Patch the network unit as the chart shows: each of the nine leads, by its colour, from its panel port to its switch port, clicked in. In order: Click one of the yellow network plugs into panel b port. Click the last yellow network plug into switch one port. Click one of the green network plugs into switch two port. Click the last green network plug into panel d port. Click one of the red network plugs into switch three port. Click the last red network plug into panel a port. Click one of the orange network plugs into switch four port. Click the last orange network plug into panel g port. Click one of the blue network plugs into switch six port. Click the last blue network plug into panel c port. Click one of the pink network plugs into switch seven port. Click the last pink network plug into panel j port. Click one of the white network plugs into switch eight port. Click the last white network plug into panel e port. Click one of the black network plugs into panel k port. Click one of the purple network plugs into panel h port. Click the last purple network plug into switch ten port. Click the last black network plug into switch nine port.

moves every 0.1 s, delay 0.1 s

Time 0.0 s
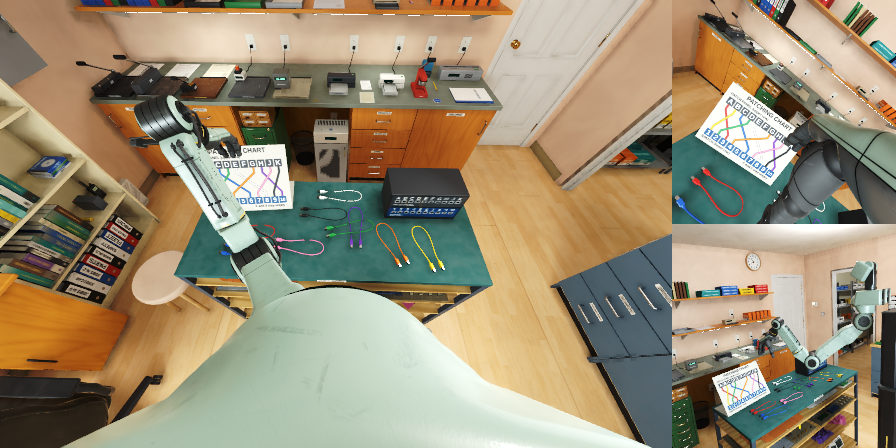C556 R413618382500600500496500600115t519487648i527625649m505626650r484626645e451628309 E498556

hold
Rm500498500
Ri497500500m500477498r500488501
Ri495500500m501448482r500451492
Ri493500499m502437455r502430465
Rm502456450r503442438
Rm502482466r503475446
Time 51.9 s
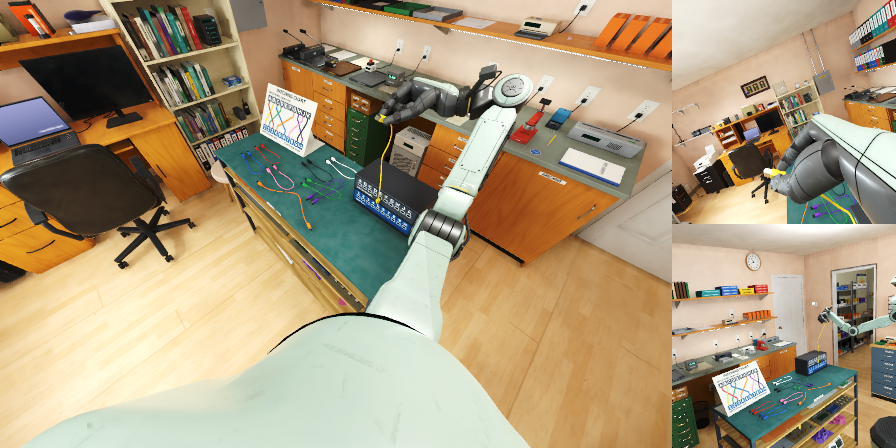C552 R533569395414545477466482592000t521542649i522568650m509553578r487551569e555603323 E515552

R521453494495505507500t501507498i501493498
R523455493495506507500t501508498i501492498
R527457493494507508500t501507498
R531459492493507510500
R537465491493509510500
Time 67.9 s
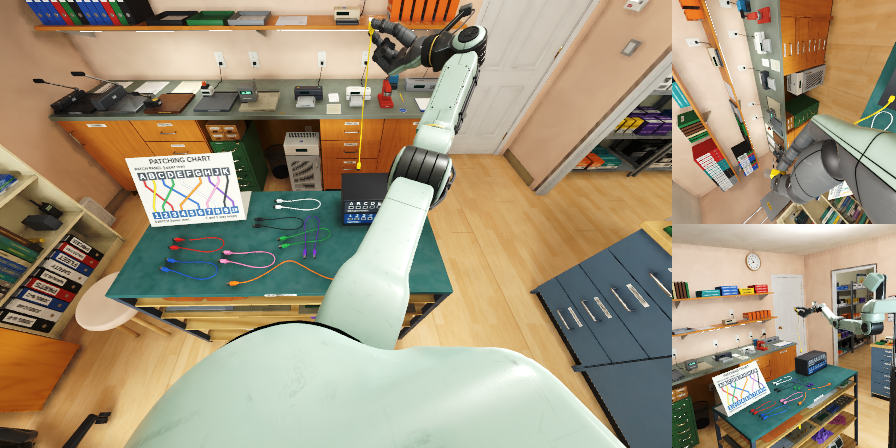C552 R526540451418460541488582556000t521542649i522568650m509553578r487551570e538571335 E469552

hold
hold
hold
hold
hold
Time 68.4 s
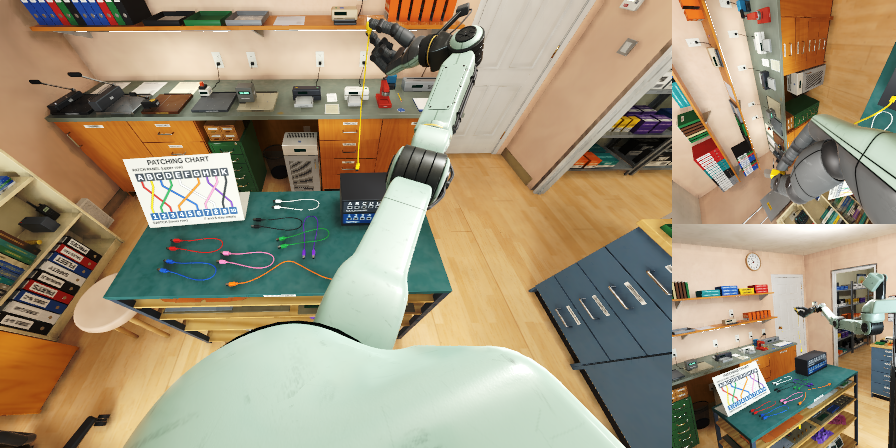C552 R525540451418460541488582556000t521542649i522568650m509553578r487551570e538571335 E469552

hold
hold
hold
hold
hold
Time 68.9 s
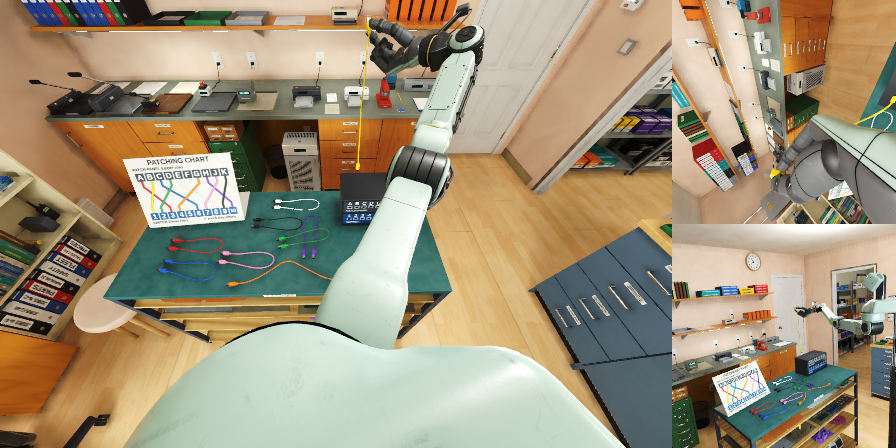C552 R525540451418460541488582556000t521542649i522568650m509553578r487551570e538571335 E469552

hold
hold
hold
hold
hold
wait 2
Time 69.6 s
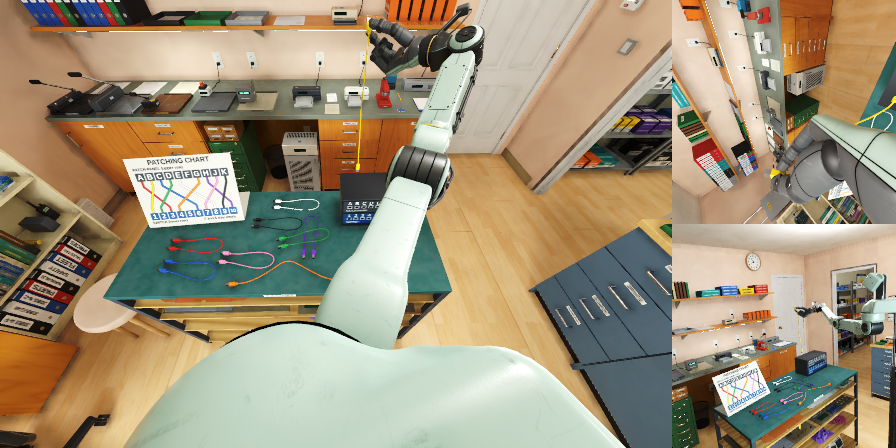C552 R525540451418460541488582556000t521542649i522568650m509553578r487551570e538571335 E469552

hold
hold
R496507496500499500500
R493514492
R491522489500498500500t502508498
R490528485500497500500t501507498
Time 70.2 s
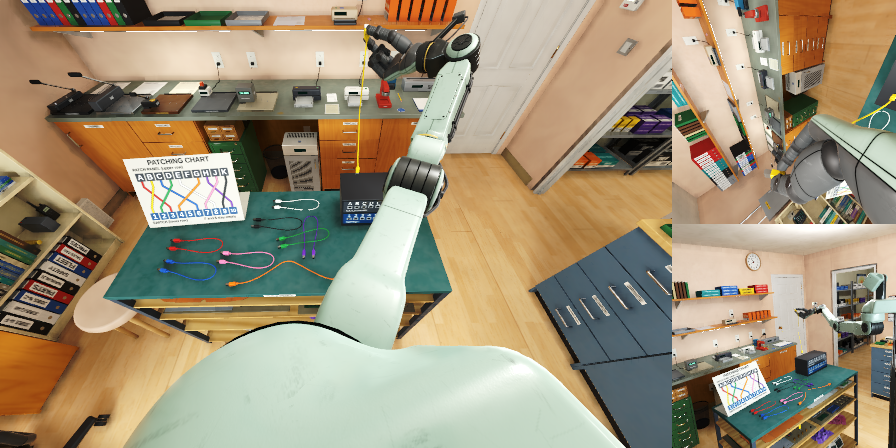C552 R523544449418460540488582556000t521542649i522568650m509553578r487551570e537577334 E469552

R491536480t501508498
R495540475500498501500
R499541471t501509497i501491497m500500499r500500499
R501540467t502511497i502489497r500501499
R502538464501499500500i502488496m500501498r500501498
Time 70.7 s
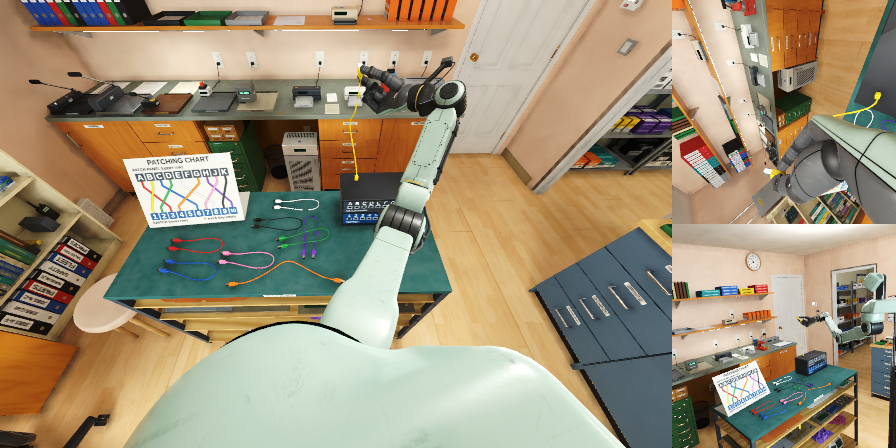C552 R520565435417460539486582555000t521542649i522568650m509553578r487551569e535603327 E469552

R502535462t502513497i502487496
R502534461t502514496i502486495
R502534461500498500500
R502534461499497500500
R502534461498497500500
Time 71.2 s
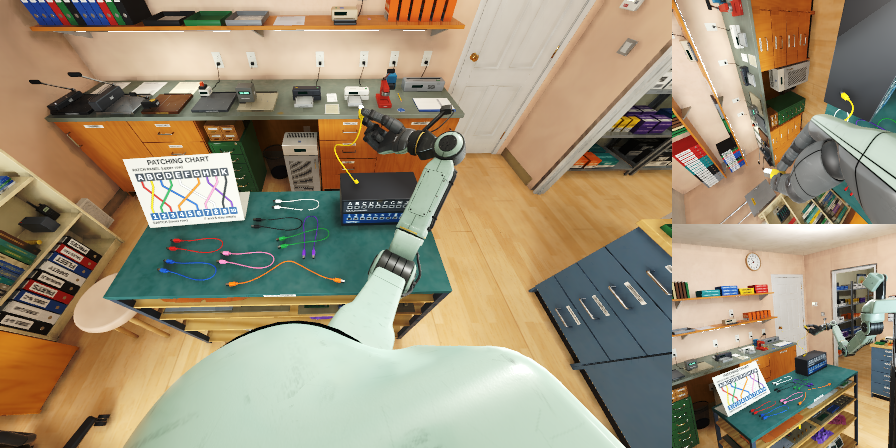C552 R521585414417460538486583555000t522543649i522568651m509554576r487552568e534628312 E469552

R503534461498496499500
R503534460498496499500
R506534462497496499500
R510534464496496498500
R513535465495496498500
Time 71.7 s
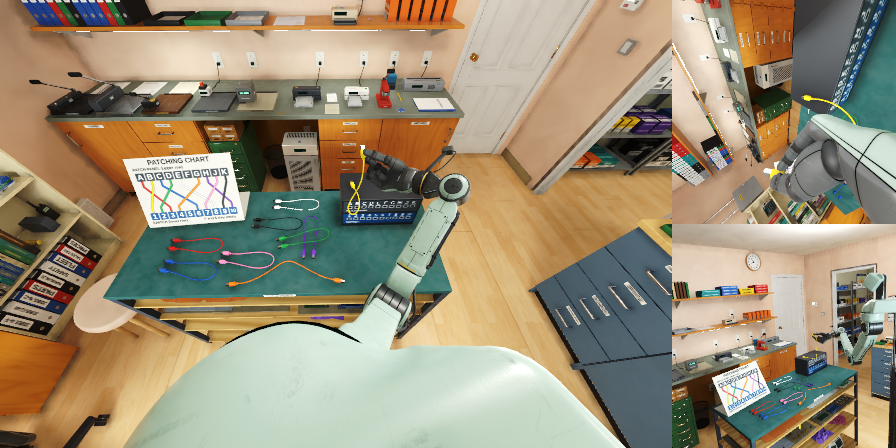C552 R523604393414464536484586549000t522543649i522568651m509554576r487552568e531644296 E469552

R515536467495496498500
R516538470494497498500
R517540474494498498500
R518543483494500498500
R519546492493502497500
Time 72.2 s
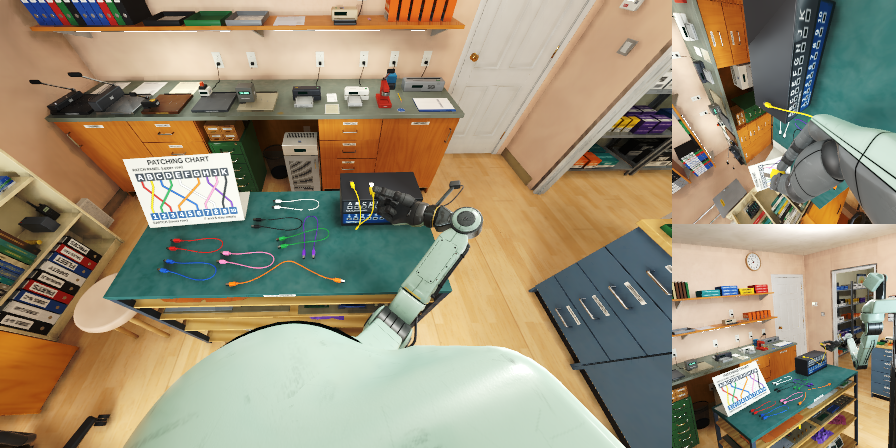C552 R532625377412470537486591539000t522543649i522568651m509554576r487552568e531651284 E469552

R519548498493503497500
R519547500493504498500
R518547500492504498500
R517547500491504497500
R512545500488504497500
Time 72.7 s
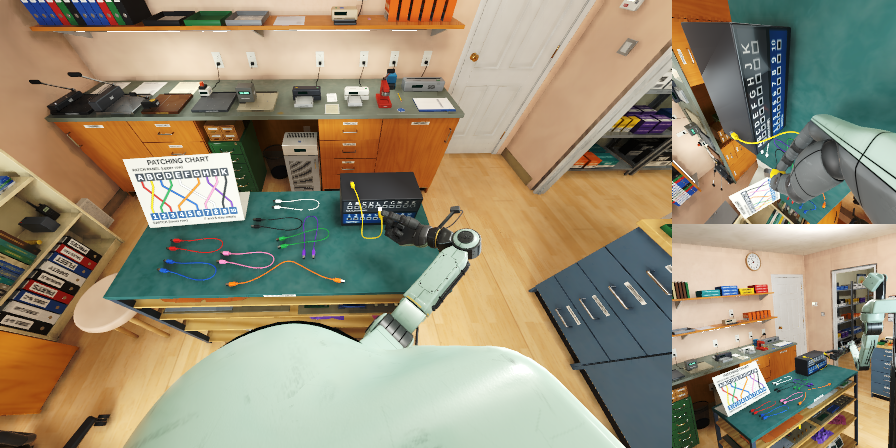C552 R542652376413479545491596527000t522543649i522568651m509554576r487552568e531652280 E469552

R507543500484504498500
R504540501483503498500
R502536501483502498500
R502531500485502498500
R502527500487502498500t499515495
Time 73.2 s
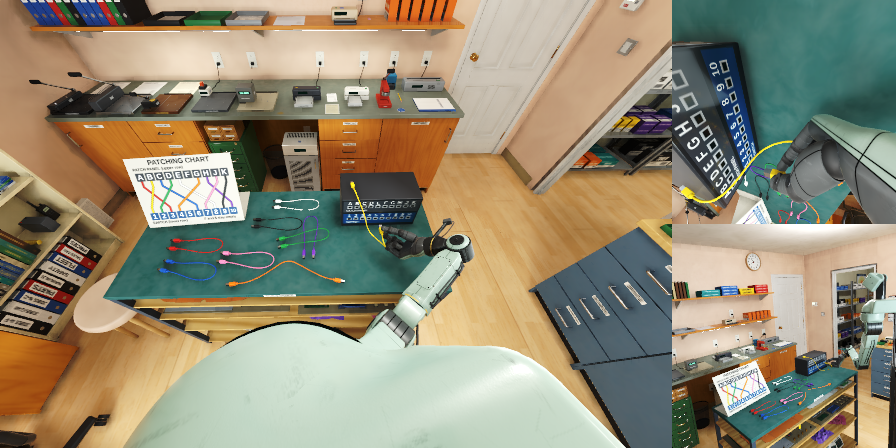C552 R546676376416496553494600499000t522543649i522568651m509554576r487552568e532651281 E469552

R501520501490501499500
R500513501493501499500
R500507500
Rt500510497i502489497m500500499
Rt499507498i501492498
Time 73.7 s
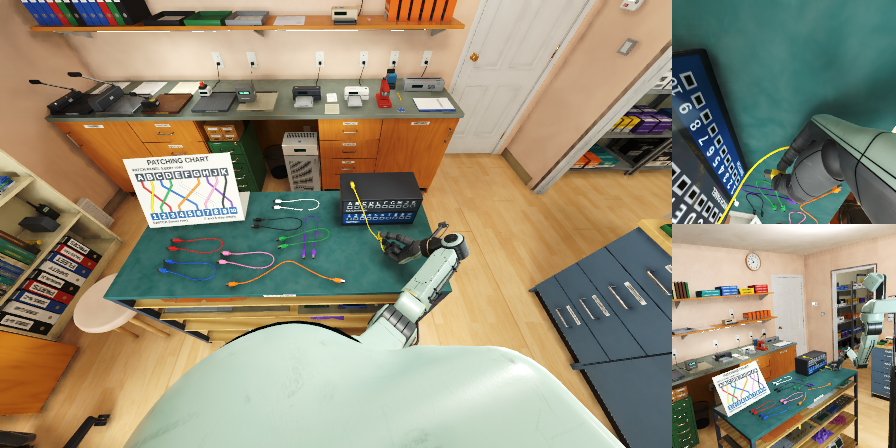C552 R546684376416504555495599486000t520543649i522568651m509554576r487552568e533650284 E469552

Rt500507498m500499501r500500501
Rm500499502r500499502
R500501501
R497504507
R494507514500501500500
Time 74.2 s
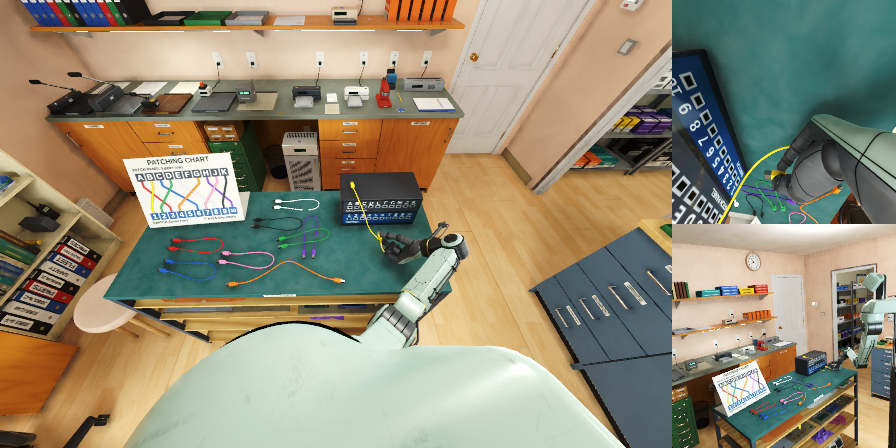C552 R546685377417504555496599486000t520543649i521569651m509553577r487551569e533650284 E469552

R487510520499502500500
R479511522499502500500t501508498i502490497m500500501
R466507513t501510497i502489496
R456503503t501511497i502488496m500500499r500501499
R457500498t501513497i502487496
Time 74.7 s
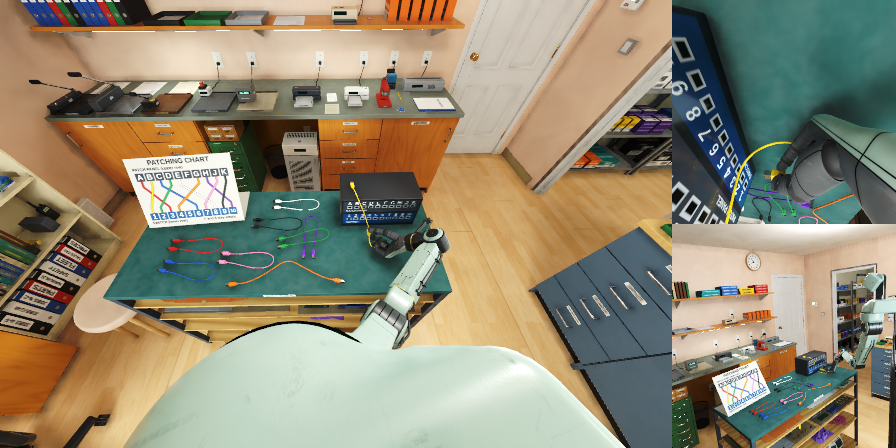C552 R533689385418505556495599485000t520543649i522568651m509553578r487551569e528650287 E469552

R463499498t501511497i502488497m500501498r500501498
R472500499t501512496i502487496
R481501500
R491500500t501511497i502488496
R497500499t500509498i501491497r500500501
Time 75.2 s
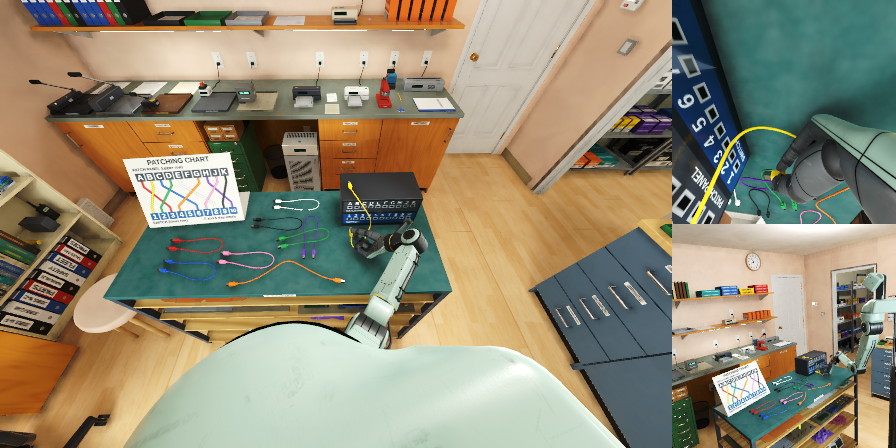C552 R517689385418505557496599485000t520542649i522568651m509554576r487552567e517656281 E469552

Rm500499501r500499502
Rm500499502
hold
hold
hold
R500499508498500500500t501511497i502489497
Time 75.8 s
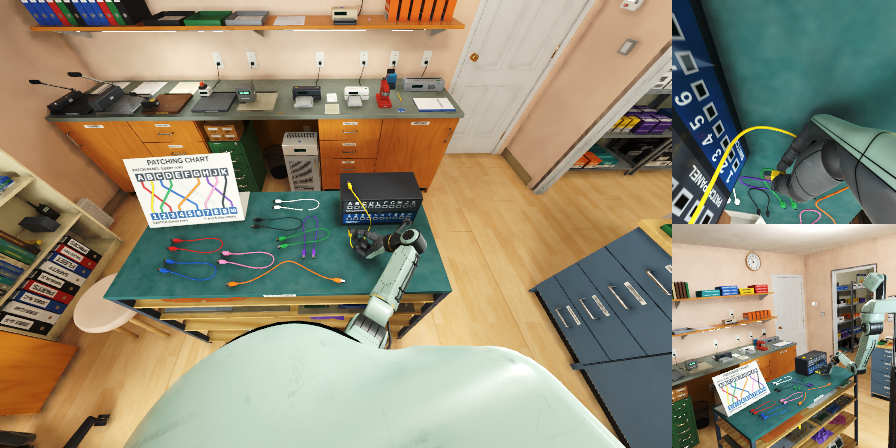C552 R517689385418505557495599485000t519542649i521568651m509553578r487551569e517657281 E469552

R500500517496500499500t501512496i502488496m500500499
R499501523493500499500t501514496i502486496r500501499
R499501525492500499500t501512496i502487496m500501498
R500502522495501499500t502514496i503485495
R500503515498501499500t502517495i503483494r500500499
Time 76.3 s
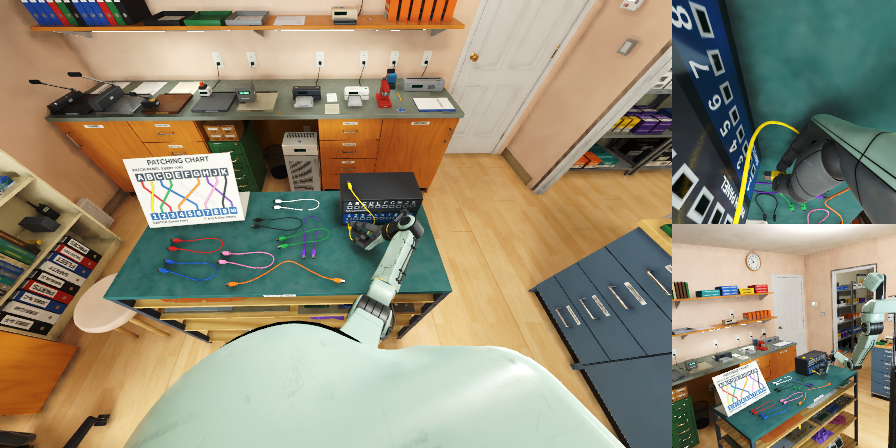C552 R517690395418511556496597476000t519543649i522568651m509554576r487552568e520651291 E469552

R500502508t502519494i503481493
R500500506t502517495i502483494
R500500504t502512497i502487496
R499500503
R499500503501500500500t502513496
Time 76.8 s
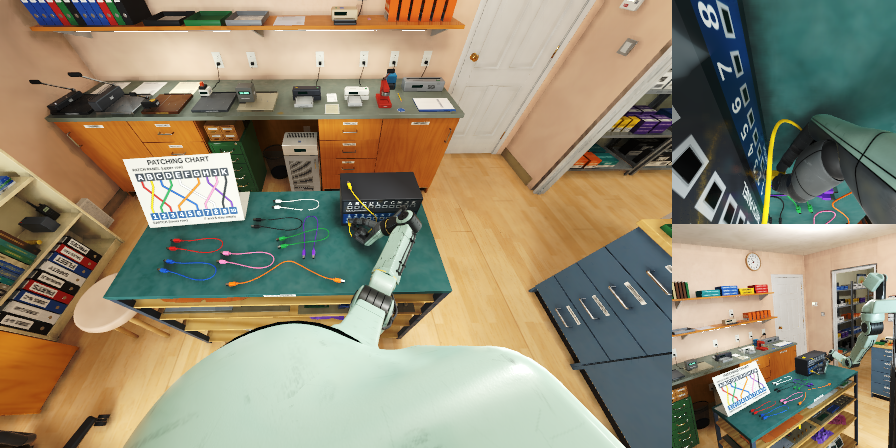C552 R517691400418512556497597475000t519543649i522568651m509554576r487552568e522647296 E469552

R499500504503500500500t502514496i502485495
R499500504t502516495i503483494
R499500504t502518494i503481493
Rt503520493i504479492
Rt503521492i503477491
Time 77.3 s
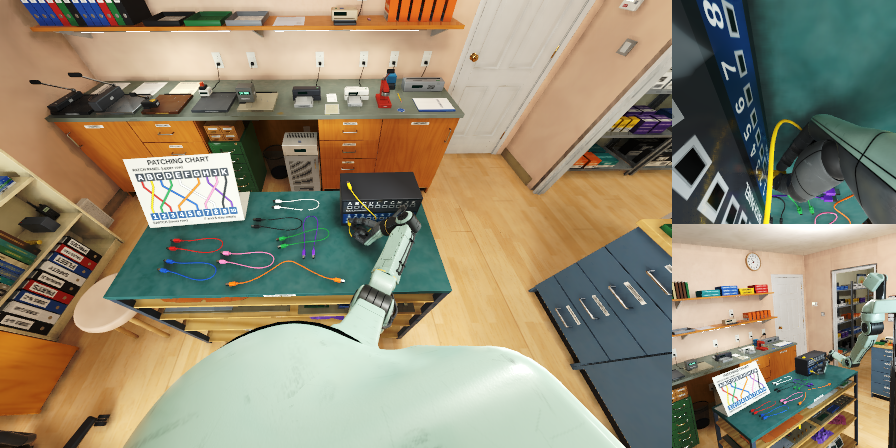C552 R517691401418511556497597477000t518544649i522568651m509554576r487552568e522647297 E469552

Rt504523492i504475490
R499499502
R499499502t504527490i505472488
R499500504t505535485i507464483
R498500506499500500500i507463482
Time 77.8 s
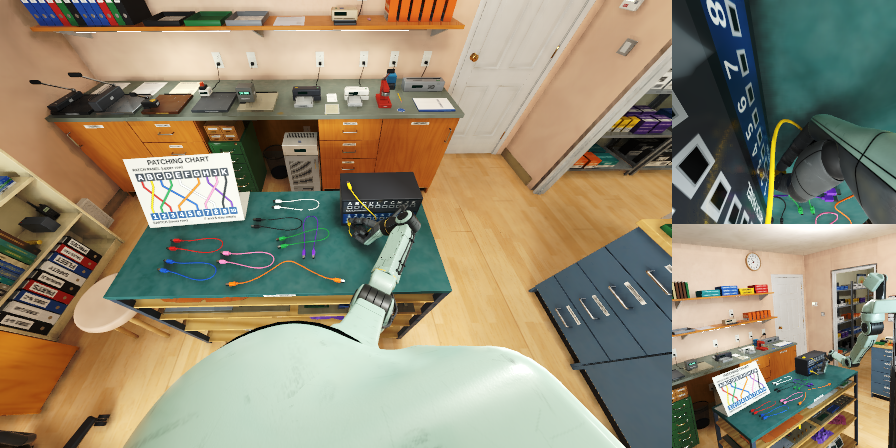C552 R517691401418511556497597477000t518544649i523568651m509554576r487552568e522647297 E469552

R498499507t506535484
R498498508499500500500
R498498509499500500500
R499498510499500500500
R498498510499500499500
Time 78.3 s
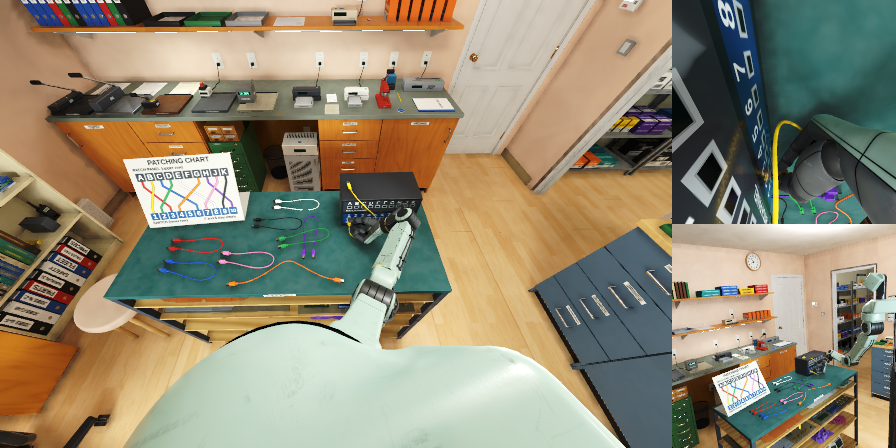C552 R517691403418512556496596474000t515547648i521569652m509554576r487552568e522645300 E469552

R496498509499501499500
R494498508500505499500
R493498507501507499500
R494499508501501500500
R497500509501495501500
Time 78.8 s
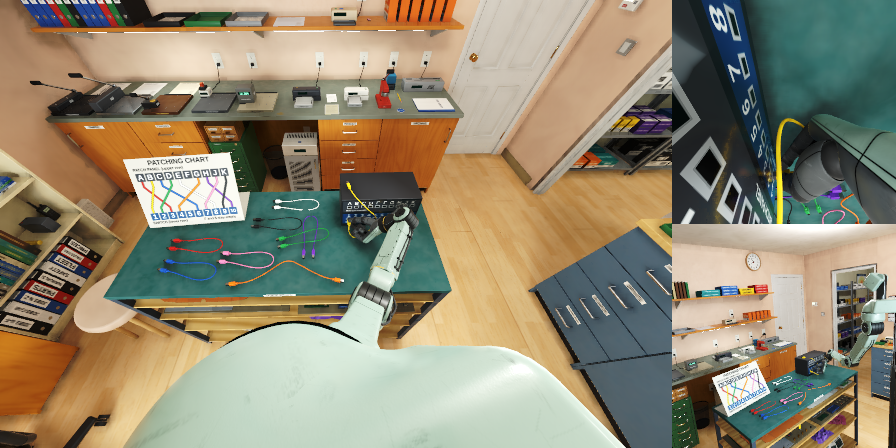C552 R516691404421514560496596472000t513548647i521570652m509554576r487552568e521646299 E469552

R498500509
R498499508501498500500
R496498507
R495498507501501499500
R493499507501505499500
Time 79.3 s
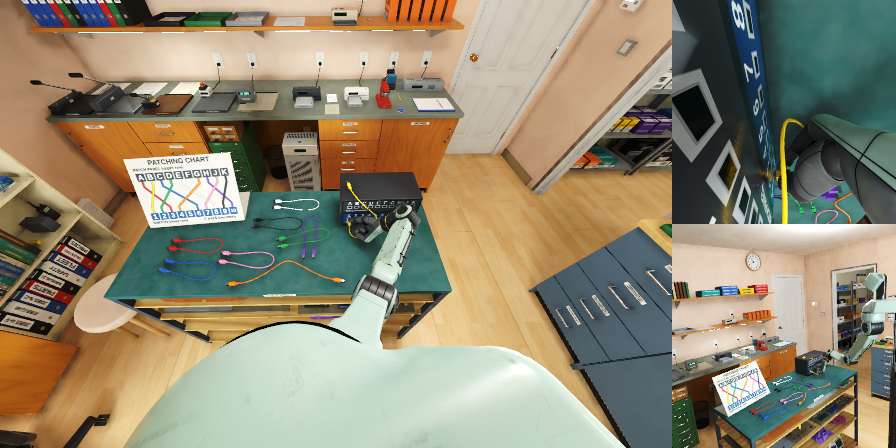C552 R517691404418513555497596472000t512548647i521570652m509554576r487552568e523643302 E469552

R492500506501507499500
R494500507501502500500
R496499508501495501500
hold
R496499508
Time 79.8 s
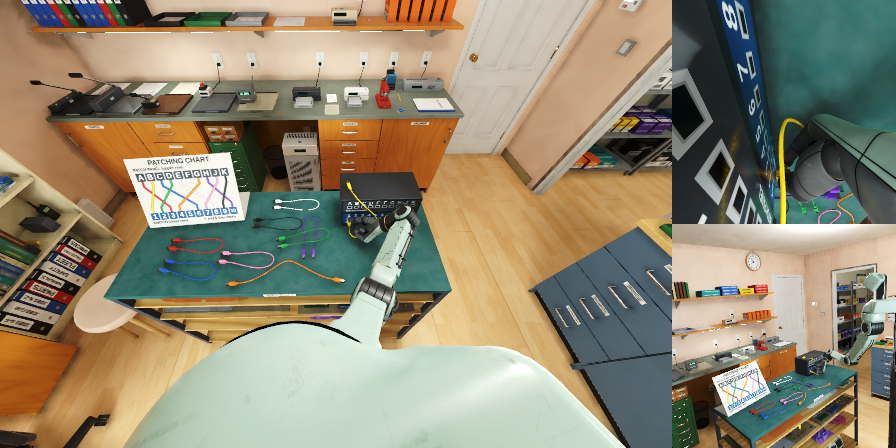C552 R517691404418513556496596472000t512549647i521570652m509554576r487552568e522644301 E469552

hold
hold
R497499504503500500500
R498500501505500500500
R499500499506500500500
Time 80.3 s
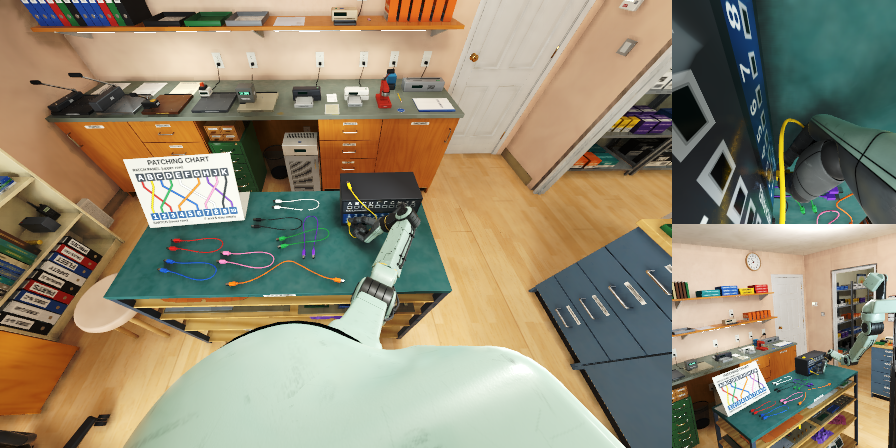C552 R517691403418512556497596474000t512548647i521570652m509554576r487552568e523644301 E469552

R500500497505500500500
hold
R500499499
R501499499501500500500
hold
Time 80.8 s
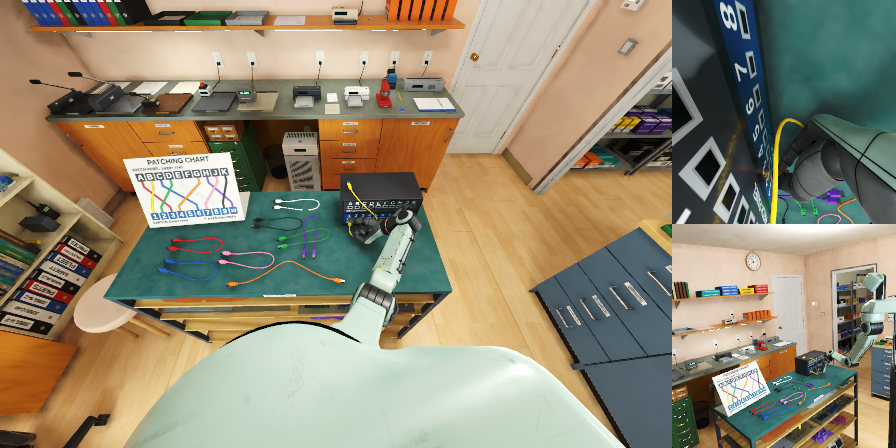C552 R517691402418509557497598479000t514547647i521570652m509554576r487552568e522646297 E469552

hold
Rt509532486
Rt508522491i505471487m499500502r500499502
R500499498t506504498i501492496m499499504r500499506
Rt505491501i498506499m500497510r500497511
Rt505490501i498507499m500498508r500497508
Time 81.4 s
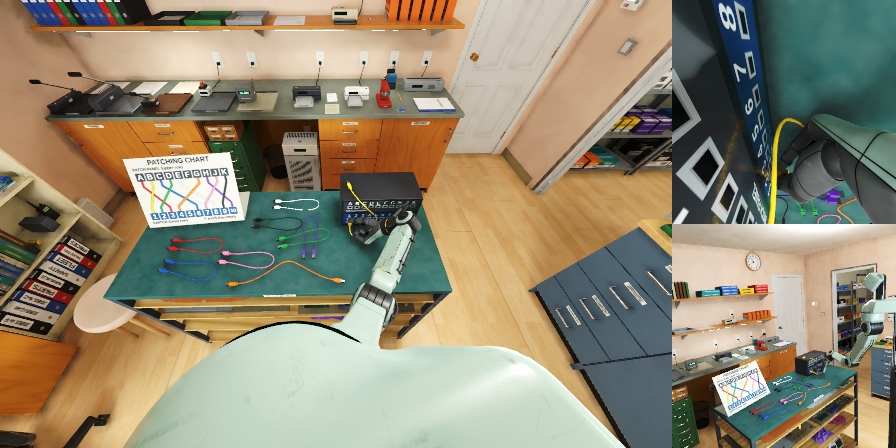C552 R517691402418509557497598479000t515546648i523570651m508554578r487551570e522646297 E469552

R500500500t504491501i499507499m500500504r500499506
Rt501496500m500500503
Ri500501500m500500503
R500500500t499501500
Ri500499500m500501502
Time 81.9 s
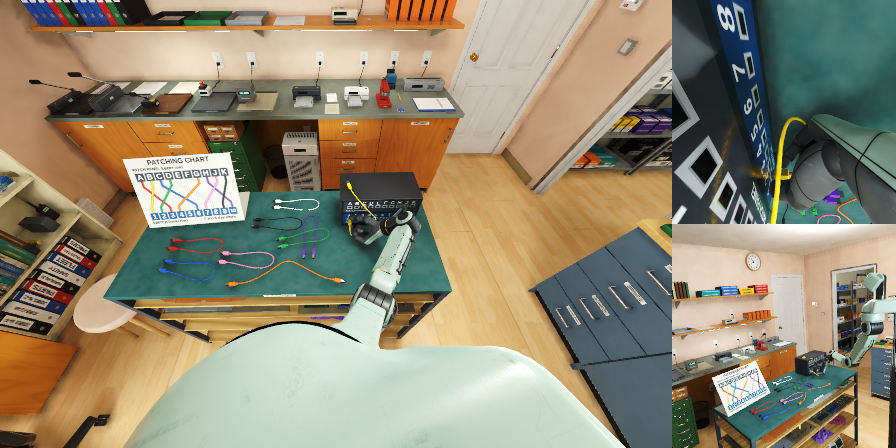C552 R517691402418509557497598480010t520536648i521577650m508552588r487549580e522647297 E469552

R501500499i500499500
R505499497
R510499493
R515498489
R518498487
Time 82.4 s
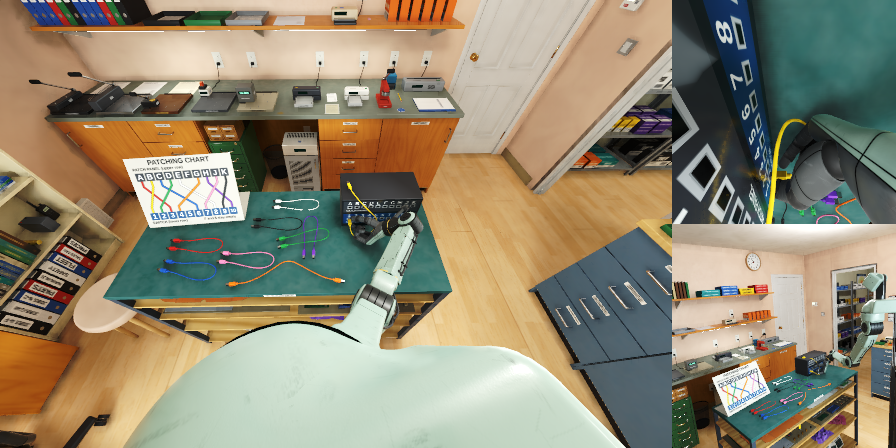C552 R520691401418509557497598480009t519536649i521576650m508553589r487549580e523647296 E469552

R519498487
R518499487
R515499489
R511499492
R506499496
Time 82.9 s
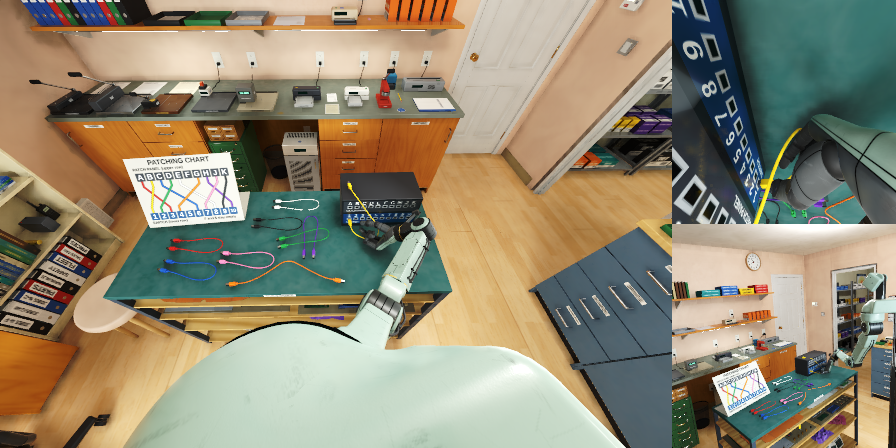C552 R529690394418509557497598480009t519536649i521576650m508553589r487549580e527647293 E469552

hold
hold
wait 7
Ri499500501
hold
hold
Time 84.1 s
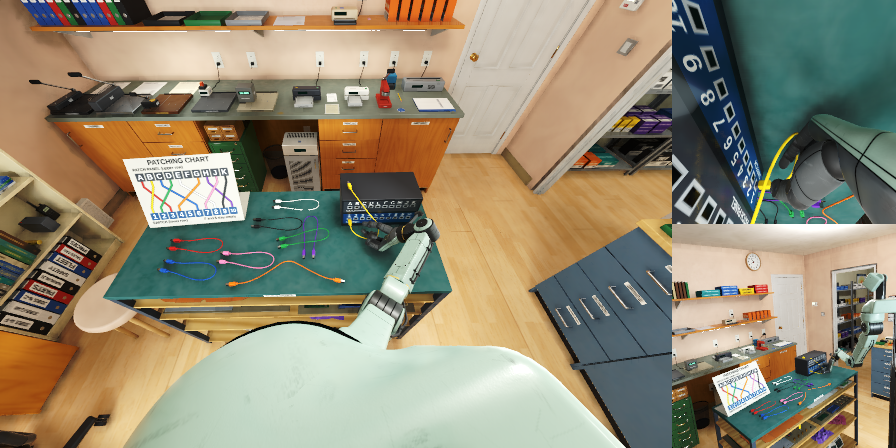C552 R531690393418509557497598480009t519536649i521576651m508553589r487549580e527647293 E469552

R495500501500502499500
R488500503501505498500
R482501505501507497500i500500499
R478501506502507497500
R477501507502507497500
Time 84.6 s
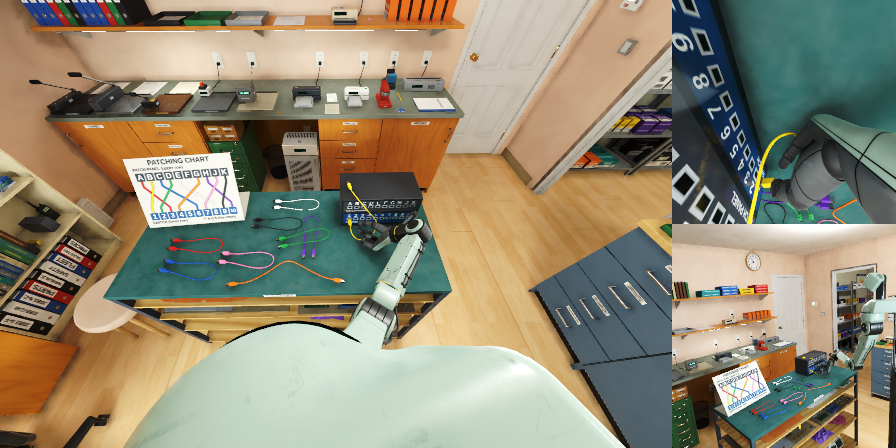C552 R525690395423511563499598481009t519536649i521575650m508553590r487549580e522651289 E469552

R479501509501507497500
R483501510
R488502509
R495501506
hold
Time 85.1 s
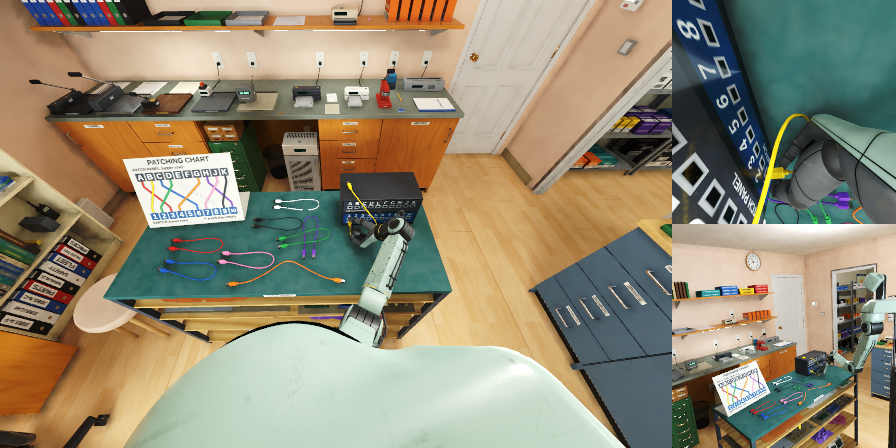C552 R516691400428513569501598482009t519536649i521576650m508553590r487549580e515655286 E469552

hold
Rt500502500i500499500
Rt500505500i500495500
hold
Rt500505500i500497500
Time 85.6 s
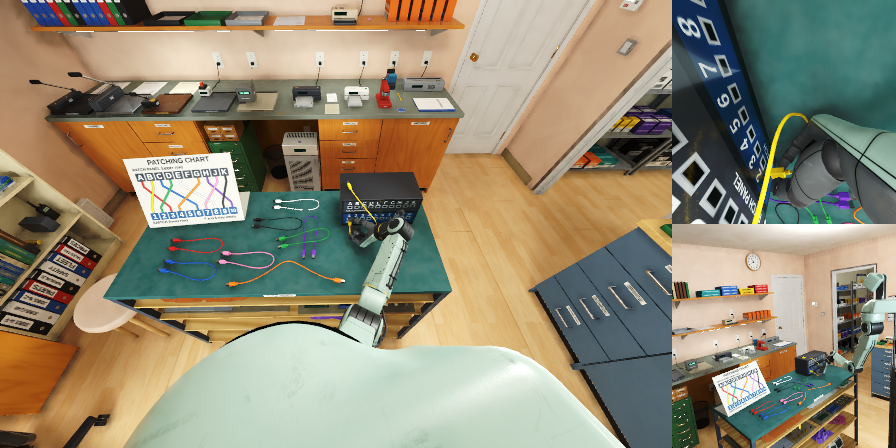C552 R516691400428513569501598482005t519539649i521574650m508553590r487549580e515655287 E469552

Rt500504500i500501500
Rt500504500
Rt500504500
Rt500505500
Rt500506498i501492498r500500499
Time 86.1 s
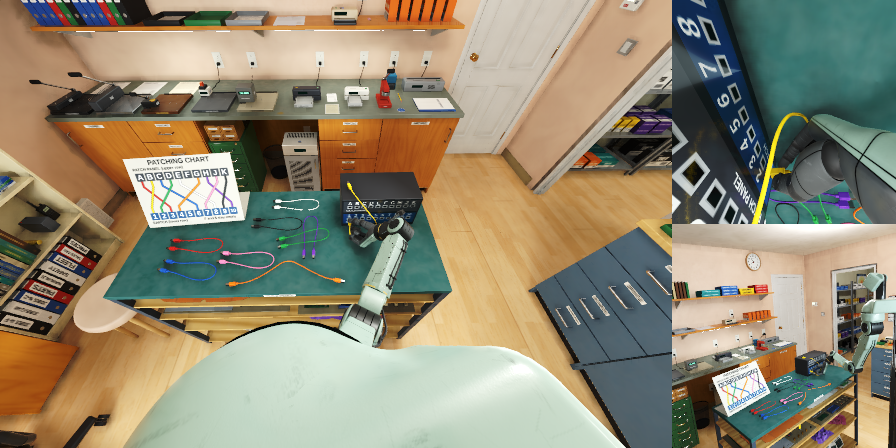C552 R516691400428513569501598482000t519545649i521574651m508553590r487549580e515655287 E469552

Rt502518493i503479493m500499497r500500497
Rt504530486i506468486m500499496r500500496
Rt504533485i506466485
Rm500500496r500500497
Ri506467485m500500496r500500497
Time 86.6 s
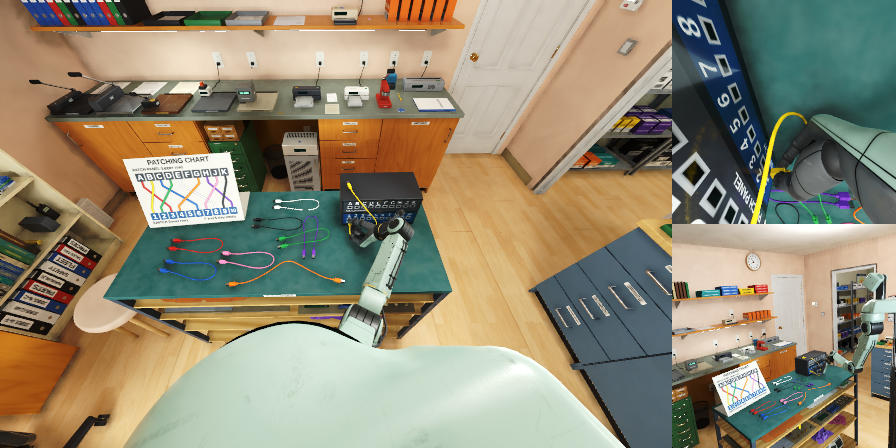C552 R516691400428513569501598482000t519547648i522571650m508552586r487549576e515655287 E469552

Rm500500496r500500497
Rm500500496r500501497
Rm500500496r500501497
hold
R499499502498500500500m500501497r500501497
